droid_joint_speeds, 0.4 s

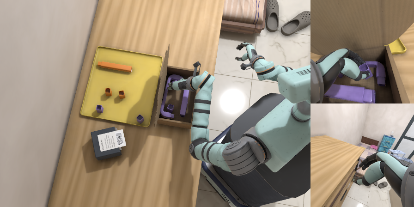R joints 8 20 -39 136 8 -120 136, 391 -150 931, 51 24 -83, 61 -78 15, 33, tips 13 16 104, 18 62 105, 4 62 105. L joints 26 12 -38 96 21 -122 158, 491 133 831, 40 -14 -91, -35 -94 -1, 20, tips 12 -23 104, 18 -55 105, 3 -56 105. Torso joints 291. Base. Camera 39 591 2567, 24 -18 -95, -64 -76 -2

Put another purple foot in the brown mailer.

[0.00, 0.00, 0.00, 0.00, 0.00, 0.00, 0.00, 0.59, 0.000, 0.000, 0.000, 0.000, 0.000, 0.000, 0.000, 0.000, 0.000, 0.00, 0.01, -0.04, -0.07, -0.04, 0.10, 0.01, 0.77, -0.004, 0.049, 0.015, 0.002, -0.031, 0.010, -0.001, -0.017, 0.006, 0.000, 0.000, 0.000, 0.000]
